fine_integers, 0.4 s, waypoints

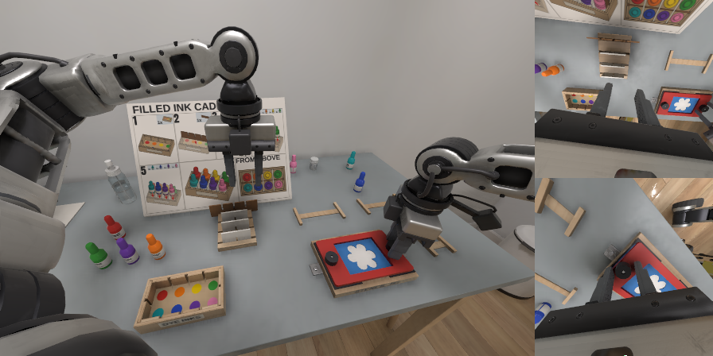R 470 -75 40, 0 0 -100, -100 -9 0, 36. L 369 230 172, 0 1 -100, 52 -86 -1, 40. Base. Head 29 35. Camera 117 42 396, 72 39 -58, 48 -88 0
47002,-7532,4028,23200,-21182,97,3579,36929,22996,17219,-30200,-8431,35,3961,0,0,0,5003,6179

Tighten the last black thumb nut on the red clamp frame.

47049,-7539,4026,30367,-7943,86,3579,36922,23015,17219,-30201,-8434,38,3961,0,2,3,4995,6181
